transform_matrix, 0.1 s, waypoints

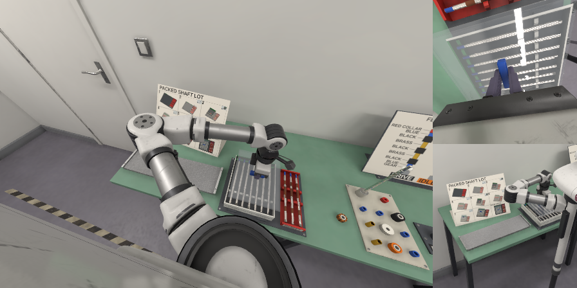R 587 -59 900, 1 1 -100, -100 0 -1, 16. Base. Head 16 49. Camera 245 22 1438, 64 18 -75, 28 -96 0
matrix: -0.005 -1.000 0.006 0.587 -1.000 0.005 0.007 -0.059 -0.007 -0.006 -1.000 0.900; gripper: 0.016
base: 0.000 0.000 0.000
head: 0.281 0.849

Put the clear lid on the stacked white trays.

matrix: -0.004 -1.000 0.001 0.571 -1.000 0.004 0.008 -0.049 -0.008 -0.001 -1.000 0.894; gripper: 0.000
head: 0.270 0.847
